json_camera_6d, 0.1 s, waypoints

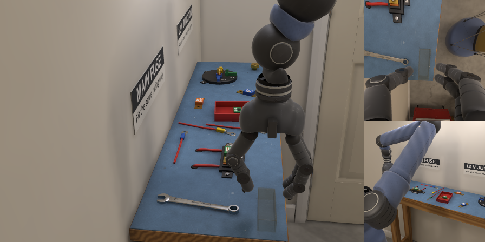R 162 117 826, 4 90 43, 99 4 -17, 53, tips 0 -39 177, 15 37 178, -15 37 178. Camera 550, -3 -90 -44
{"arm": {"position": [0.162, 0.117, 0.826], "rotation": [0.165, -0.435, 0.885, 0.986, 0.036, -0.165], "gripper": 0.053, "thumb": [0.000, -0.039, 0.177], "index": [0.015, 0.037, 0.178], "middle": [-0.015, 0.037, 0.178]}}

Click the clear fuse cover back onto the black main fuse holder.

{"arm": {"position": [0.163, 0.122, 0.830], "rotation": [0.158, -0.435, 0.887, 0.987, 0.030, -0.161], "gripper": 0.042, "thumb": [0.000, -0.031, 0.175], "index": [0.015, 0.030, 0.177], "middle": [-0.015, 0.031, 0.177]}}
